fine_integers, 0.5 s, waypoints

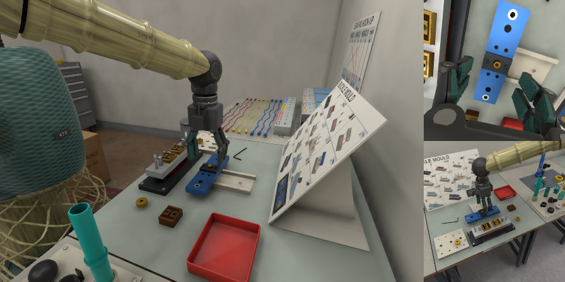R 739 -20 89, 0 1 -100, 99 -12 0, 76. Camera 896 -526 372, -25 88 -41, 97 26 -2
73880,-1974,8870,-23494,-20740,-30,7612

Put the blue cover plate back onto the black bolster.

74054,-468,5361,-23512,-20726,-25,7614
